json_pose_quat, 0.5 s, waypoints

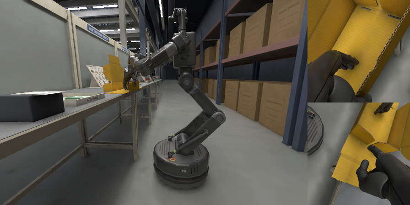R 450 -263 935, -8 -38 -92, 19 90 -39, 0, tips 31 83 87, 27 144 96, 5 40 64, -10 37 59, -23 37 54. L 431 68 854, -30 15 -94, -84 42 34, 72, tips 18 -16 122, 21 -104 125, 4 -101 124, -13 -108 121, -28 -105 101. Base. Camera 102 1261 938, 12 -98 -18, -99 -11 -2
{"right": {"position": [0.450, -0.263, 0.935], "rotation": [0.021, -0.100, -0.975, 0.196], "gripper": 0.000, "thumb": [0.031, 0.083, 0.087], "index": [0.027, 0.144, 0.096], "middle": [0.005, 0.040, 0.064], "ring": [-0.010, 0.037, 0.059], "little": [-0.023, 0.037, 0.054]}, "left": {"position": [0.431, 0.068, 0.854], "rotation": [0.090, 0.516, -0.839, -0.148], "gripper": 0.072, "thumb": [0.018, -0.016, 0.122], "index": [0.021, -0.104, 0.125], "middle": [0.004, -0.101, 0.124], "ring": [-0.013, -0.108, 0.121], "little": [-0.028, -0.105, 0.101]}, "base": [0.000, 0.000, 0.000]}

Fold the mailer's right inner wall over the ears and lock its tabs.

{"right": {"position": [0.450, -0.263, 0.934]}, "left": {"position": [0.429, 0.070, 0.846], "rotation": [0.099, 0.516, -0.835, -0.166], "gripper": 0.081, "thumb": [0.018, -0.009, 0.123], "index": [0.021, -0.106, 0.124]}}
